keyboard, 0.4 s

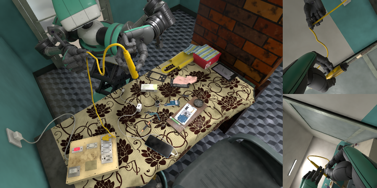R -211 375 440, 89 -39 -25, -28 -1 -96, 0, tips 16 41 124, 17 51 126, 7 45 63, -10 43 56, -22 42 51. L -50 350 345, -1 10 -99, 100 -2 -1, 14, tips 14 -31 124, 24 -60 125, 6 -61 125, -10 -43 56, -22 -42 50. Camera 937, -6 81 58, 100 7 0

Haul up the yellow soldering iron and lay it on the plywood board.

R> d2 r4 s2 L> a5 r14 w1 k2 q1 x14
